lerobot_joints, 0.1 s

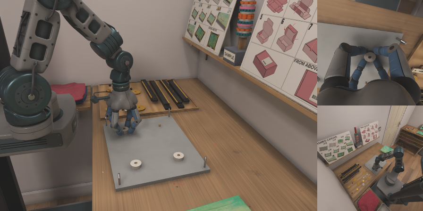R joints 83 -112 17 128 0 35 -27, 346 -22 30, 0 0 -100, 57 82 0, 36, tips 0 -28 156, 27 0 157, 0 28 157, -29 0 157. Torso joints 556. Base. Camera 280 -845 520, 21 87 -44, 97 -24 1
{"j1.pos": 83.4, "j2.pos": -111.6, "j3.pos": 17.3, "j4.pos": 128.4, "j5.pos": 0.1, "j6.pos": 34.5, "j7.pos": -26.8, "grip.pos": 23, "thumb_x.pos": 0.0, "thumb_y.pos": -27.6, "thumb_z.pos": 156.4, "index_x.pos": 26.5, "index_y.pos": 0.0, "index_z.pos": 157.2, "middle_x.pos": 0.0, "middle_y.pos": 27.8, "middle_z.pos": 157.2, "ring_x.pos": -28.6, "ring_y.pos": 0.0, "ring_z.pos": 157.4, "t1.pos": 556.1, "forward.pos": 0.0, "left.pos": 0.0, "turn_left.pos": 0.0}

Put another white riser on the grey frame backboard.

{"j1.pos": 83.3, "j2.pos": -111.5, "j3.pos": 17.4, "j4.pos": 128.2, "j5.pos": 0.0, "j6.pos": 34.5, "j7.pos": -26.8, "grip.pos": 26, "thumb_x.pos": 0.0, "thumb_y.pos": -30.0, "thumb_z.pos": 156.8, "index_x.pos": 30.5, "index_y.pos": 0.0, "index_z.pos": 157.2, "middle_x.pos": 0.0, "middle_y.pos": 30.8, "middle_z.pos": 157.2, "ring_x.pos": -30.3, "ring_y.pos": 0.0, "ring_z.pos": 156.8, "t1.pos": 556.1, "forward.pos": 0.0, "left.pos": 0.0, "turn_left.pos": 0.0}
